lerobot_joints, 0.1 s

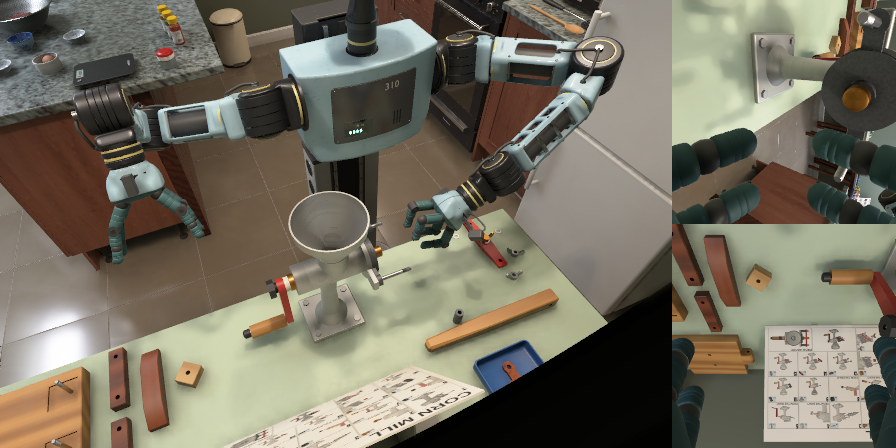R joints 115 122 -72 125 100 -99 -86, 300 -489 292, 50 0 -87, 0 100 0, 112, tips 19 -66 131, 19 66 131, -19 66 131, -19 -66 131. L joints 103 47 -117 123 -43 21 -56, 370 -35 143, -4 -85 -53, -1 -53 85, 29, tips 19 23 109, 19 -22 109, -19 -22 109, -19 22 109. Torso joints 702. Base. Camera 835 -348 832, -62 21 -76, 37 93 -5
{"right_j1.pos": 115.1, "right_j2.pos": 122.0, "right_j3.pos": -72.4, "right_j4.pos": 125.2, "right_j5.pos": 99.8, "right_j6.pos": -99.5, "right_j7.pos": -85.8, "right_grip.pos": 100, "right_thumb_x.pos": 18.6, "right_thumb_y.pos": -65.9, "right_thumb_z.pos": 131.1, "right_index_x.pos": 18.6, "right_index_y.pos": 65.8, "right_index_z.pos": 131.2, "right_middle_x.pos": -18.6, "right_middle_y.pos": 65.8, "right_middle_z.pos": 131.2, "right_ring_x.pos": -18.6, "right_ring_y.pos": -65.8, "right_ring_z.pos": 131.2, "left_j1.pos": 103.1, "left_j2.pos": 47.1, "left_j3.pos": -117.4, "left_j4.pos": 123.2, "left_j5.pos": -43.2, "left_j6.pos": 20.6, "left_j7.pos": -56.0, "left_grip.pos": 26, "left_thumb_x.pos": 18.6, "left_thumb_y.pos": 22.7, "left_thumb_z.pos": 108.7, "left_index_x.pos": 18.6, "left_index_y.pos": -22.3, "left_index_z.pos": 108.8, "left_middle_x.pos": -18.6, "left_middle_y.pos": -22.0, "left_middle_z.pos": 108.7, "left_ring_x.pos": -18.6, "left_ring_y.pos": 22.1, "left_ring_z.pos": 109.0, "t1.pos": 701.7, "forward.pos": 0.0, "left.pos": 0.0, "turn_left.pos": 0.0}

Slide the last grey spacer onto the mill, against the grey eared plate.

{"right_j1.pos": 115.2, "right_j2.pos": 121.9, "right_j3.pos": -72.3, "right_j4.pos": 125.0, "right_j5.pos": 99.9, "right_j6.pos": -99.6, "right_j7.pos": -85.8, "right_grip.pos": 100, "right_thumb_x.pos": 18.6, "right_thumb_y.pos": -65.8, "right_thumb_z.pos": 131.2, "right_index_x.pos": 18.6, "right_index_y.pos": 65.7, "right_index_z.pos": 131.2, "right_middle_x.pos": -18.6, "right_middle_y.pos": 65.7, "right_middle_z.pos": 131.2, "right_ring_x.pos": -18.6, "right_ring_y.pos": -65.7, "right_ring_z.pos": 131.2, "left_j1.pos": 120.5, "left_j2.pos": 24.5, "left_j3.pos": -128.8, "left_j4.pos": 105.5, "left_j5.pos": -48.2, "left_j6.pos": 38.1, "left_j7.pos": -37.6, "left_grip.pos": 26, "left_thumb_x.pos": 18.6, "left_thumb_y.pos": 22.6, "left_thumb_z.pos": 108.8, "left_index_x.pos": 18.6, "left_index_y.pos": -22.3, "left_index_z.pos": 108.9, "left_middle_x.pos": -18.6, "left_middle_y.pos": -23.0, "left_middle_z.pos": 108.8, "left_ring_x.pos": -18.6, "left_ring_y.pos": 22.5, "left_ring_z.pos": 108.8, "t1.pos": 700.9, "forward.pos": -0.1, "left.pos": 0.1, "turn_left.pos": 0.0}
